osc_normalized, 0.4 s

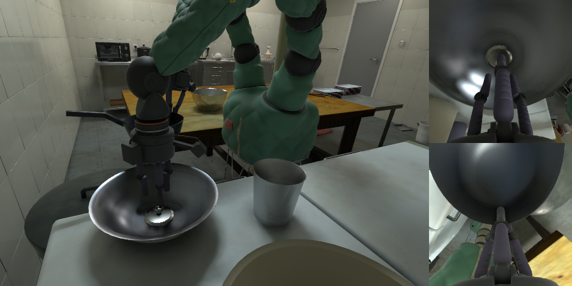R 487 148 160, 23 19 -96, 93 -35 15, 7. L 578 384 72, 0 0 -100, 0 -100 0, 42. Camera 642 819 380, -38 -83 -40, -91 40 3

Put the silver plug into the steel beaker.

[0.000, 0.000, 0.000, 0.000, 0.000, 0.000, 1.00, 0.005, 0.010, -0.208, 0.000, 0.000, 0.000, 0.18]
